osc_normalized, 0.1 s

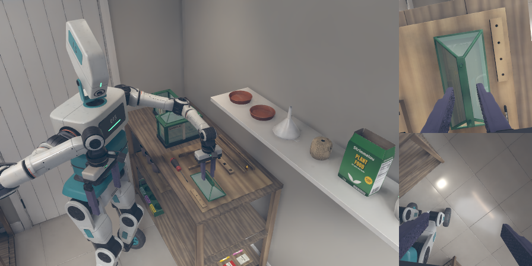R 320 -349 342, 0 0 -100, 0 -100 0, 128. L 546 153 81, 0 0 -100, -71 -71 0, 40. Base. Camera 888 -999 1159, -26 79 -56, 95 32 0

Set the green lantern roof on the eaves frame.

[0.000, 0.000, 0.000, 0.000, 0.000, 0.000, -1.00, 0.001, 0.000, -0.006, 0.000, 0.000, 0.000, 1.00, 0.000, 0.000, 0.000]
